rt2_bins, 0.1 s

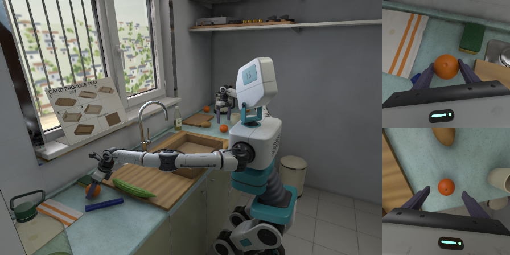R 456 -535 109, 0 0 -100, -38 -93 0, 104. L 712 553 27, 48 22 -85, 43 -90 0, 75. Base. Camera -258 1123 761, 49 -79 -37, -86 -52 -3

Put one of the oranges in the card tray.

0 128 128 128 128 128 128 47 128 128 128 128 128 128 116 128 128 128
